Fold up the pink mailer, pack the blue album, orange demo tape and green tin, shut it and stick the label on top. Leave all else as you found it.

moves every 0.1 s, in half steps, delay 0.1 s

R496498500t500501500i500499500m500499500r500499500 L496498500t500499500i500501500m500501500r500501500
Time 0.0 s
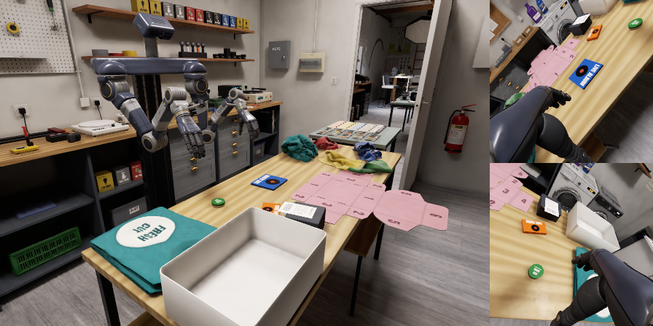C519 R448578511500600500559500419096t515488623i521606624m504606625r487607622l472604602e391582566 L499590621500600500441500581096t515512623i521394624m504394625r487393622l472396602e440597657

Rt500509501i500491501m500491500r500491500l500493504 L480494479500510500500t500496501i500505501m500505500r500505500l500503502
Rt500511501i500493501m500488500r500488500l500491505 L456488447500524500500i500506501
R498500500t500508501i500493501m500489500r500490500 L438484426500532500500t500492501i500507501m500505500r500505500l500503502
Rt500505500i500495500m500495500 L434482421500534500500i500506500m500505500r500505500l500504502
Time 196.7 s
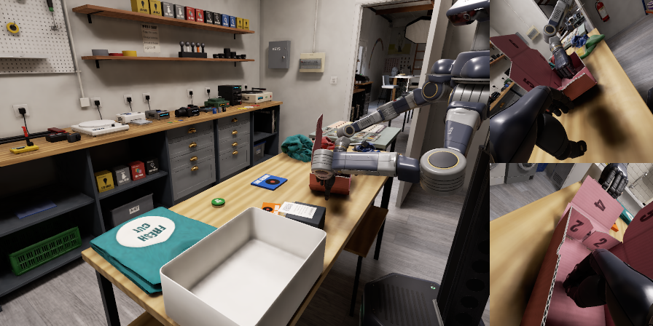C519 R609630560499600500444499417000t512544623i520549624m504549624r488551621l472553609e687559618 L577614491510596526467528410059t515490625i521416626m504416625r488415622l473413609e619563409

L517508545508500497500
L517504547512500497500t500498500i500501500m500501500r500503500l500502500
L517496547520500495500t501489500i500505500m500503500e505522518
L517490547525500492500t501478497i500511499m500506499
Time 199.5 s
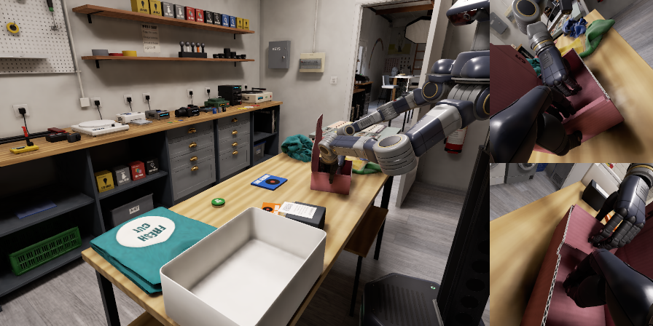C519 R609630560499600500444499417000t512544623i520549624m504549624r488551621l472553609e687558618 L593619533504599510466510406028t515473623i521431625m504428624r488429622l473427609e602559433

L500530496t502485496i500507498m500504499r500503500l500503500
L502528496t502486496i500507499m500503500r500503499
L502520498498502500500t502486496i500508499m500503500r500504499
Lt502485496i500509499m500504500r500504499l500502500
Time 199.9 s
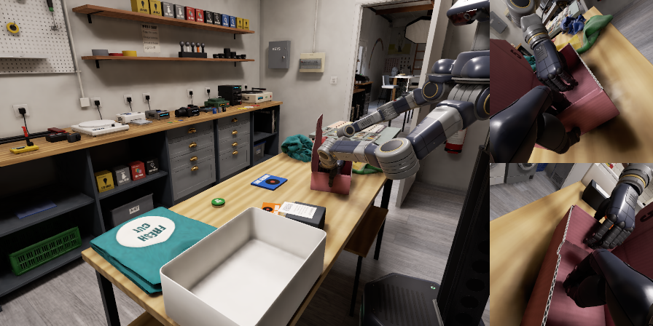C519 R609630560499600500444499417000t512544623i520549624m504549624r488551621l472553609e687559618 L593623532504599510466511406018t515467622i521434624m504433624r488433622l472432609e603561432

Lt502485496i500510498m500504499
Lt502484495m500504499l500502500
Lt502482494i499511497m500505499r500503499l500502500
Lt502481494
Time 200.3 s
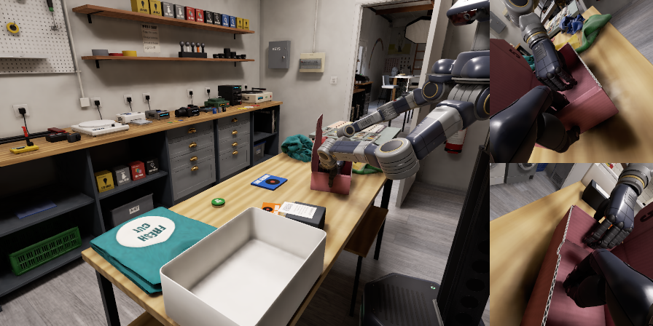C519 R609630560499600500444499417000t512544623i520549624m504549624r488551621l472553609e687559618 L592624531504599510466510407014t515465622i521436624m504435624r488435621l472434609e603561432

Lt502481493i499511497r500503499
Lt503480492i500511496m500504498r500503499
Lm500505498
Lt503481493
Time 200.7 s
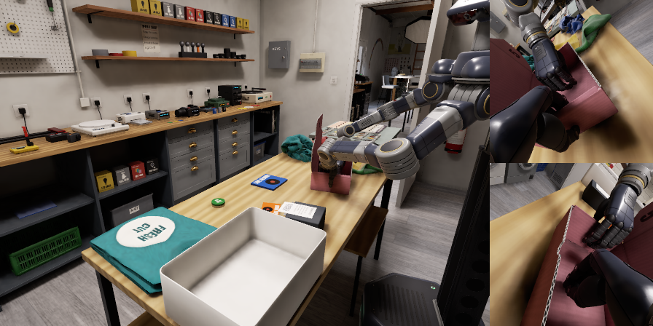C519 R609630560499600500444499417000t512544623i520549624m504549624r488551621l472553609e687559618 L592624531504599509466510407012t515464622i520437624m504436624r487436621l472435609e603561432

L504512504
Lt502483494i500510497
L504512502500502496500t502487496i500508498m500503499
L504510500501508486500t502489497i500507498m500502499
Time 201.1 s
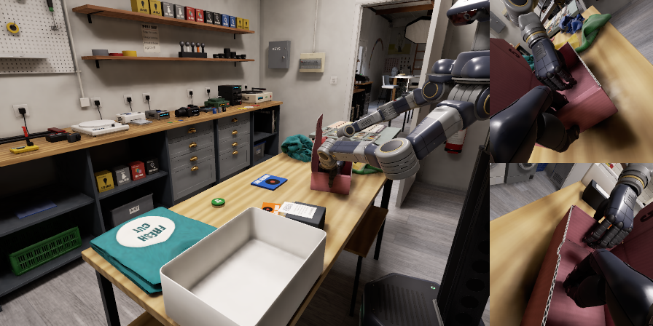C519 R609630560499600500444499417000t512544623i520549624m504549624r488551621l472553609e687558618 L592624531504599509466510407011t515464622i521437624m504436624r487436621l472435609e603561432

L506510498500514476500t501492498i500506498r500502500
L508508497500516472500t501494498i500506498e494508531
L510506495500514476500t502487496i499510497m501504499
Lt503479491i499514495m501505498r501503499
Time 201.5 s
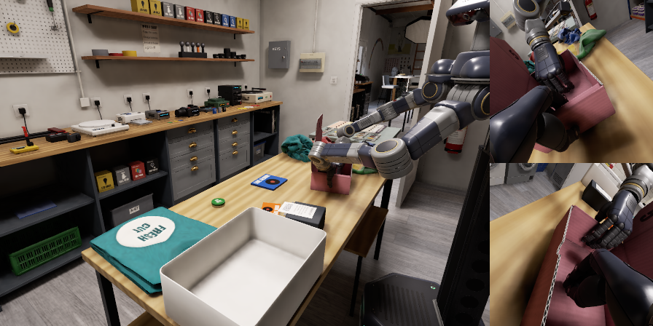C519 R609630560499600500444499417000t512544623i520549624m504549624r488551621l472553609e687559618 L593624531520598509460516410012t514464622i521436624m504436623r487437621l472435609e602563437

Lt504479492
Lt504478491i500517494m500507497r500503499l500502500
Lm500507498
Lm500508497l500502500
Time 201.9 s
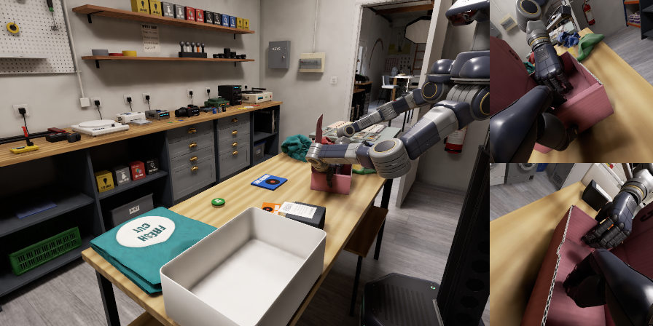C519 R609630560499600500444499417000t512544623i520549624m504549624r488551621l472553609e687558618 L593624530523597508459517411009t514462621i520437624m504437623r488438621l472436609e602563438

Lt505479491
Lr501503499
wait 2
L502500500500500500500
hold
L502500500i499518494m500508497l500501500
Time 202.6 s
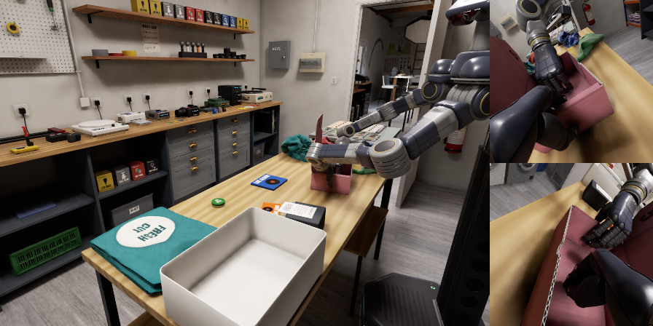C519 R609630560499600500444499417000t512544623i520549624m504549624r488551621l472553609e687558618 L592624530523597508459517410009t515462622i521437624m504438623r488438621l472438609e602563438

hold
L500500500500500500500
hold
Lt505478491i500518493m501509497l500501500
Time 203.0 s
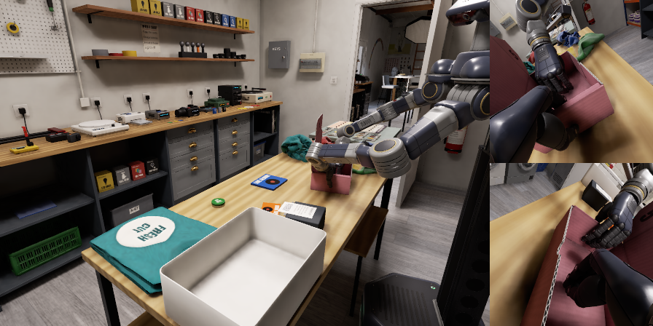C519 R609630560499600500444499417000t512544623i520549624m504549624r488551621l472553609e687559618 L592624530522597508459517410008t515462622i520438625m504438624r488438621l472438609e602563438

Rt504515493
Lt504482493i500515495m501507497r500502500
Lt501493498i500506499m500502499r500501500
Rt505516494 Lt500501500i499499500m499499500r500499500l500499500
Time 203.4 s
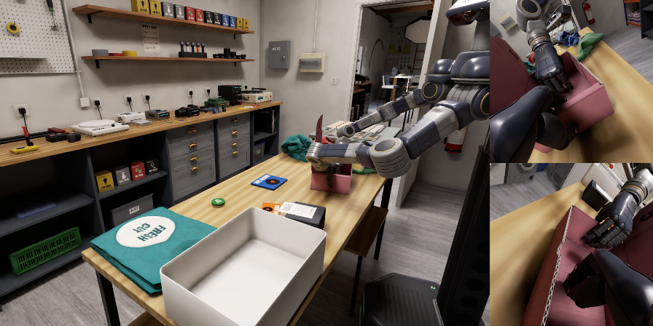C519 R609630560499600500444499417000t512544622i520549624m504549624r488551621l472553609e687559618 L592624530522597508459517410008t515462622i521438625m504438624r488439621l472439609e602563439

Lt500502500i499498500m499498500r500498500l500497500
Lt500503499i499497499m500497499r500497500l500497500
Lm500498499l500497500
Lr500498499l500498500
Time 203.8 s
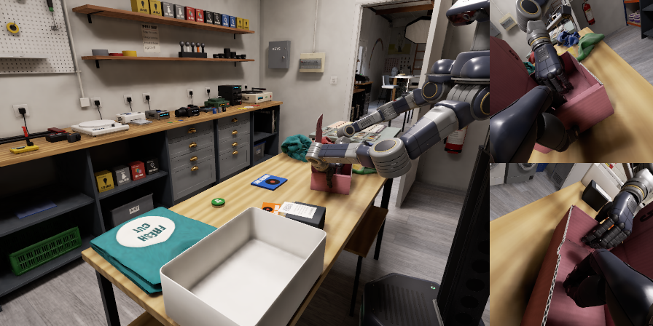C519 R609630560499600500444499417000t512544623i520549624m504550624r488551621l472553609e687559618 L592624530522597508459517410015t515465622i520434625m504434624r488435621l472436609e602563438

Lt500501500
Li501501500
hold
Lt500505503i502499501m500497502r500501501l500504500
Lt500503503r500502501l500506500
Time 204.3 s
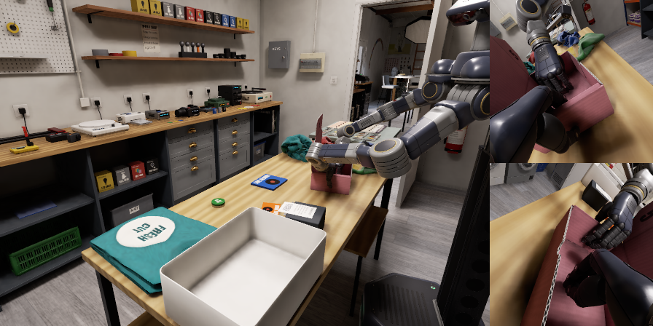C519 R609630560499600500444499417000t512544623i520549624m504550624r488551621l472553609e687559618 L592624530522597508459517410018t515466622i520432625m504433624r488434620l472435609e602563438

Li500499500
Lt501497501r500498500l501500500
Lt501495500r500497500
Lt500495500
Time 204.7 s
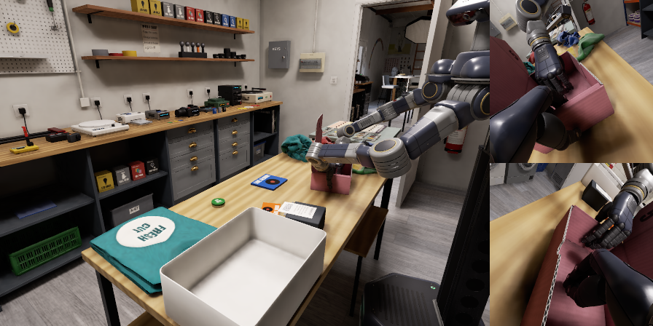C519 R609630560499600500444499417000t512544623i520549624m504550624r488551621l472553609e687559618 L592624530522597508459517410022t515468625i521431625m504430626r488434621l472437610e602563439

Lt500495500l500501499
Lt500495500
Lt500499500m500501500l500499499
Lt501489496i500506499m501504499r500501500
Lt503477490i500513497m501508498r500502500l501500500
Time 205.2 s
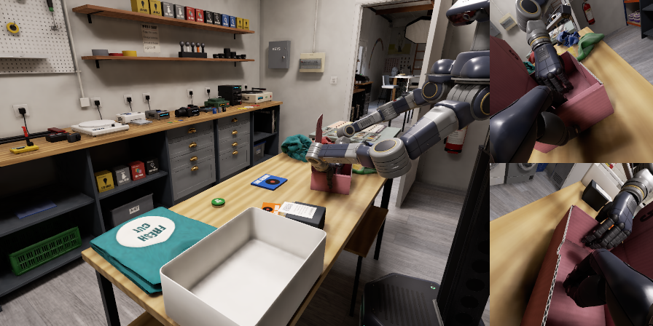C519 R609630560499600500444499417000t512544623i520549624m504550624r488551621l472553609e687559618 L592624530522597508459517410017t515463625i521431625m504431626r488432621l472435609e602563438

Lt504469484i500518495m501510497r500504499l500502500
Lm500508497l500501500
Lt503472486i499516495m500508497r500503499l500501500
Ll500501500
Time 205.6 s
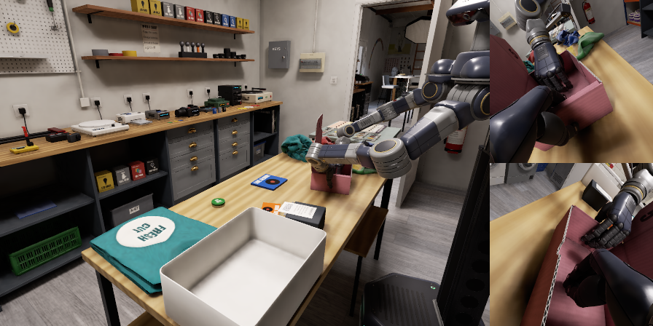C519 R609630560499600500444499417000t512544623i520549624m504550624r488551621l472553609e687558618 L592625530522597508459516410007t516458623i521435625m504435625r488435621l472436609e602563438

Lr500502500
Ll500501500
Ll500501500
hold
hold
Lr500503499
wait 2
L508508505504500498500t503475488i500513495m500505498r500502500
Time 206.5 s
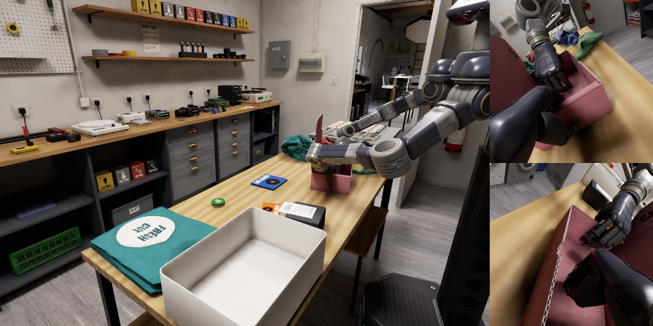C519 R609630560499600500444499417000t512544623i520549624m504550624r488551621l472553609e687558618 L592625530522597508459516410006t515458623i521436625m504436625r488437621l472437609e602563438

L512520505506502494500t503478490i500512496m500504498
L512530505506502494500t502480492i500510497m500503499r500501500
L512538505t503481492i500509498
L515542507t502483493i500508498r500501500
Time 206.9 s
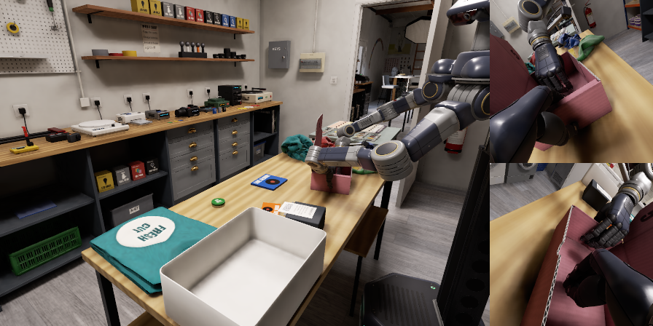C519 R609630560499600500444500417000t512544623i520549624m504550624r488551621l472553609e687558618 L592626529525596511459521411004t515457622i521437624m504437624r487438621l472437609e603565438

R503524508 L513542507500500498500t502483493i499507498
L513546507t501484493i499506498m500501500
L510548505
Li500504499r500501500
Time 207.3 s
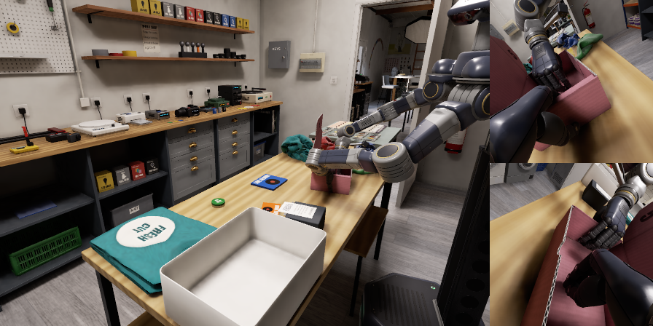C519 R609630560499600500444499417000t512544623i520549624m504550624r488551621l472553609e687559618 L592628530523597512458521412005t517459623i521439624m504439624r487439621l472436609e604567439

L510538503t500483493
hold
Lm500499500
hold
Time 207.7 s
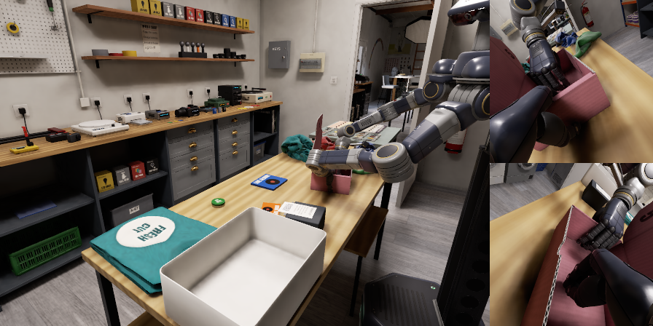C519 R609630560499600500444499417000t512544623i520549624m504550624r488551621l472553609e687559618 L592629530522597512457520412004t518459623i521439624m504439624r488439621l471436609e604567440

hold
hold
hold
hold
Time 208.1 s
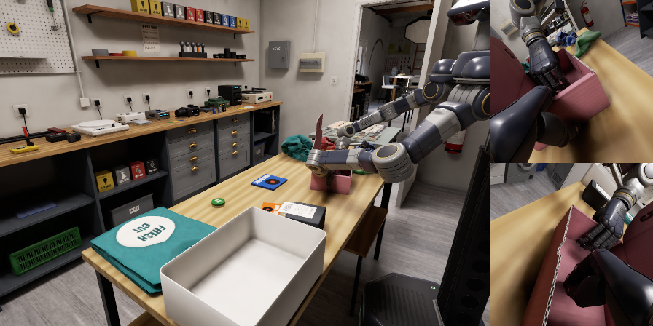C519 R609630560499600500444499417000t512544623i520549624m504550624r488551621l472553609e687559618 L592629530521597512457520412005t518459623i521439624m504438624r488439621l471437609e604567440

R502518506 L510524503t499484494
R502514504 L508514503
R500508502 L506506504e500500502
R502504498 L508498501
R511502483 L513498487
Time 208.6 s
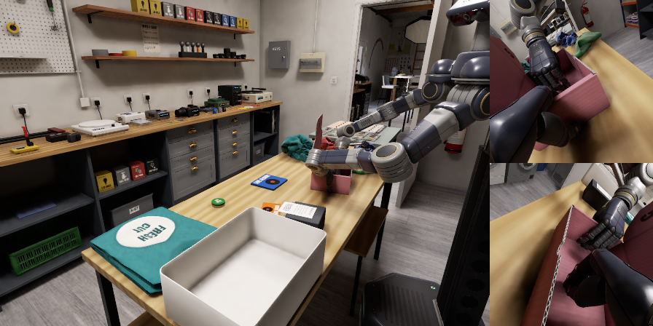C519 R609629560500600500444500417000t512544623i520549624m504550625r488551621l472553609e687558618 L592629530523597511457520412005t517459623i521439624m504438624r488439621l472437609e604566439

R519502464 L522498470t501483494
R523502456 L523498460i500506498m500501500
R523502456 L521500462i500508498
R516502473i500490496 L514500477i500509497m500502499l500501500
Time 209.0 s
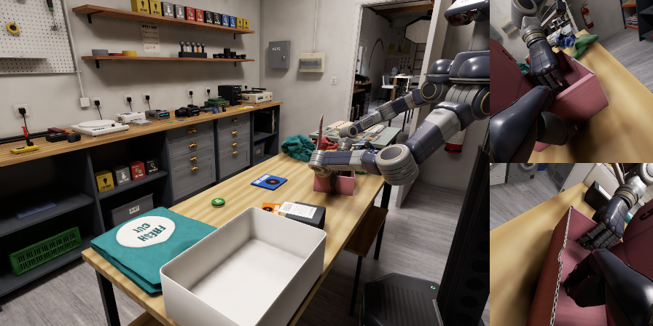C519 R611629555499600501444500417000t513544623i520550625m504550625r488551621l472553609e687558618 L596629525524597511458520412005t517458623i521437625m504438624r488439621l472437609e607567433

L505500492
Lt501484493
Lm500501500
Rt503511495i498492496m501496498 Ll499501500 B500501499
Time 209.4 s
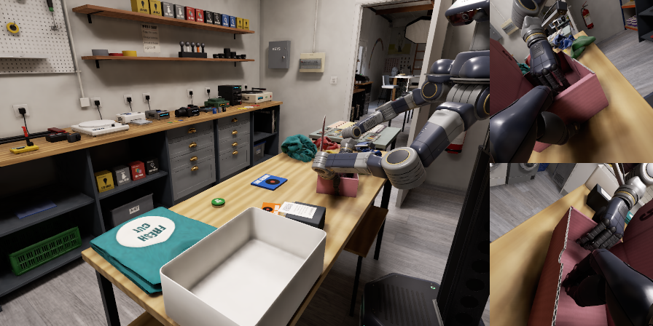C519 R613629551499600501444500417000t513545623i522550625m504550625r488551621l472553609e686558618 L597629522524596511458521411004t517458623i521438625m504439623r488439621l472437609e608567430

Rt502502499i499497499m500499500 B500505493
Rt501498500i500499500m499500500 B500513482
R502502496500500500500m499500500 B499522468
B499531456
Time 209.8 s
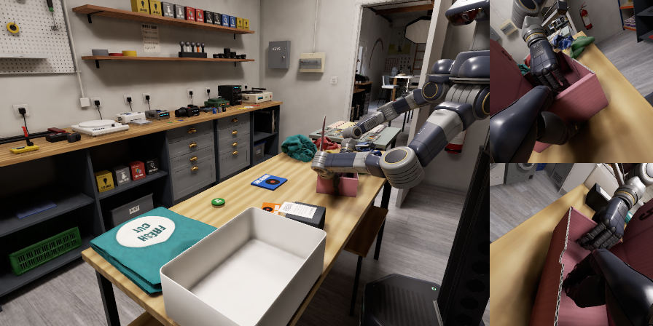C519 R614629552499600501442500418000t513543623i521550625m504550625r488551621l472553609e688558616 L597629522524596510456521412004t517458623i521437625m504439624r488439621l471438609e606568430

B500539446
Rt501501499m501500500 B501545438
B501549431
Ri500500499 B501551427
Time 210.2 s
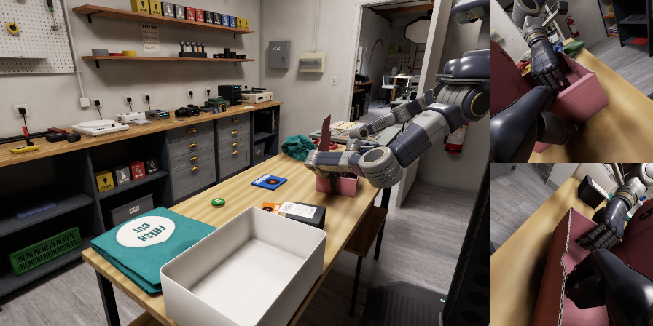C519 R617629550499600501430500429000t513542623i522549625m503550625r488551621l472553609e701559602 L596629523526596507443521420004t517458623i521437625m504439624r488439621l471438609e590568431

Rt501501500i500501500m500499500 B501552426
B501552427
Lt501484493l501499500 B501549431
B501545436
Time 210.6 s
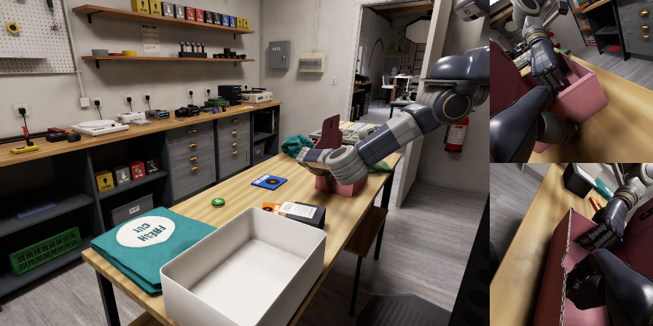C519 R621629547500600501416500446000t513541623i522550625m504550625r488551621l472553609e715559579 L594629526527596501427521435004t517457623i521437625m504439624r488439621l471438609e568568438

Ri500499500 B501539444
B500532454
B499524467
B499515479
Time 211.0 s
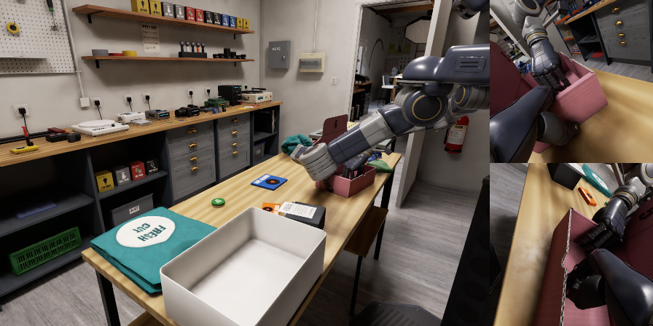C519 R623629544500600501408500462000t513541623i522549625m504549625r488551621l472553609e721559560 L593629529527596496417521449004t517457623i521437625m504439624r488439621l472437609e553568446

hold
hold
hold
hold
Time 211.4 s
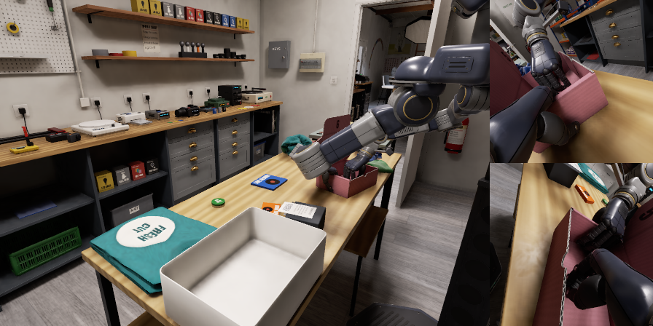C519 R624629544500600501406500465000t513541623i522549625m504549625r488551621l472553609e722559555 L593629529527596495415521452004t517457623i521437625m504439624r488439621l472437609e549568448

hold
R500502498
hold
hold
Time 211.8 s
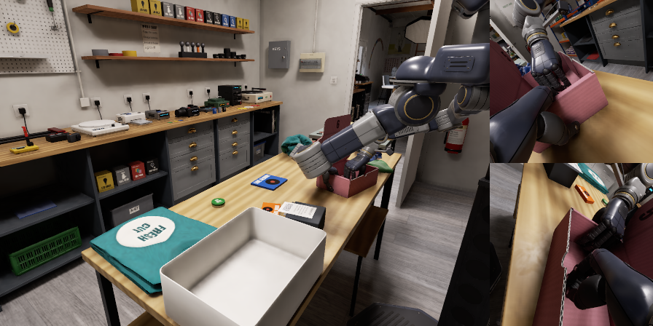C519 R624629544500600501406500465000t513541623i522549625m504549625r488551621l472553609e722559555 L594629529527596495415521452004t517457623i521437625m504439624r488439621l472437609e550568448

Li500510497l499501500
hold
R500500498 L500498498500500500500t501488495i500507498l499500500
L500494498t500496499i500503499m500501500l501500500
L502488498t500501500i500499500m500499500r500499500l501499500
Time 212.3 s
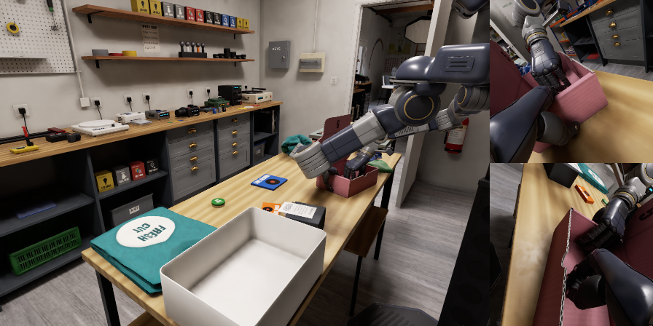C519 R624629544500600501406500465000t513541623i522549625m504549625r488551621l472553609e722559555 L594629529526596495415521452004t517457623i521437625m504439624r488439621l471438609e549567448

R502500500 L502484500t500502500i500498500m500498500r500497500l500497500
Ri500501500 L502484500t500503500i500497500m500496500r500496500l500496500
L502490498t500503500i500496500m500495500r500495500l500495500
Lt499514500i500493500m500493500r500494501l501493500
